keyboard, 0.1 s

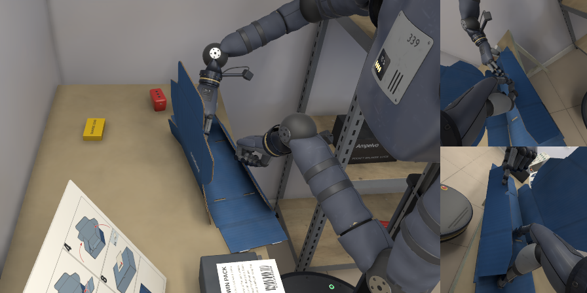R 11 709 941, -9 100 -3, -15 -4 -99, 96, tips 15 -13 123, 24 106 124, 7 106 126, -10 40 67, -21 39 59. L 127 657 719, -20 97 -11, 36 -3 -93, 0, tips 33 -78 94, 29 -109 122, 5 -40 64, -10 -37 59, -22 -38 54. Base. Camera 723, 5 63 78, 100 -8 0

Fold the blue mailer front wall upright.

L> a4 f8 s2 l1
